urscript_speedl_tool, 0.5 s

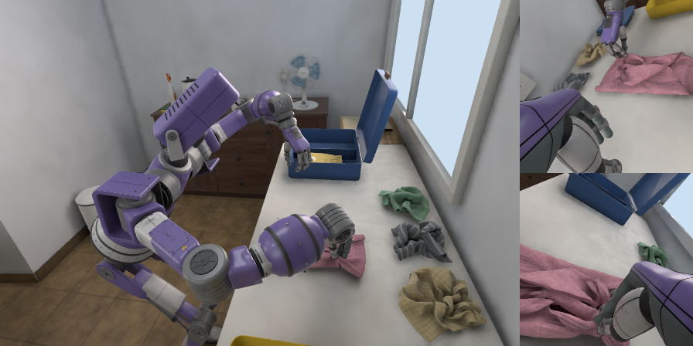R 167 630 627, 0 100 0, 46 0 89, 0, tips 13 40 125, 22 48 125, 3 50 127, -12 47 121. L 85 516 953, -9 99 11, -62 -14 77, 30, tips 15 -24 124, 21 -70 125, 4 -69 125, -12 -70 122. Base. Camera 690, -4 49 87, 100 7 0

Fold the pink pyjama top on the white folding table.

speedl(in_tool([-0.001, 0.015, 0.001, 0.05, -0.02, -0.17]), a=5) # right
rq_move(255) # right
set_thumb([0.000, 0.000, 0.000]) # right
set_index([0.000, 0.000, 0.000]) # right
set_middle([0.000, 0.000, 0.000]) # right
set_ring([0.000, 0.000, 0.000]) # right
speedl(in_tool([0.000, 0.000, 0.000, 0.00, 0.00, 0.00]), a=5) # left
rq_move(174) # left
set_thumb([0.000, 0.000, 0.000]) # left
set_index([0.000, 0.000, 0.000]) # left
set_middle([0.000, 0.000, 0.000]) # left
set_ring([0.000, 0.000, 0.000]) # left
set_base([0.000, 0.000, 0.000])
